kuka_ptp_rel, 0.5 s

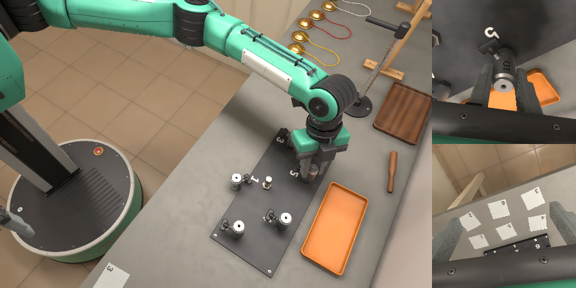R joints 107 28 -86 98 -73 99 -108, 551 -76 240, 0 0 -100, 0 100 0, 110. L joints 81 43 -72 48 85 -82 -31, 792 479 61, 21 -15 -97, 56 83 0, 27. Torso joints 579. Camera 845 105 694, -36 36 -86, 72 70 -1

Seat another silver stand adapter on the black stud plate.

R: PTP_REL {A1 -0.01, A2 0.03, A3 0.00, A4 -0.02, A5 0.00, A6 0.01, A7 -0.05}
L: PTP_REL {A1 0.03, A2 -0.24, A3 -0.07, A4 -0.34, A5 -0.07, A6 -0.14, A7 -0.11}
L: GRIP(37.1)
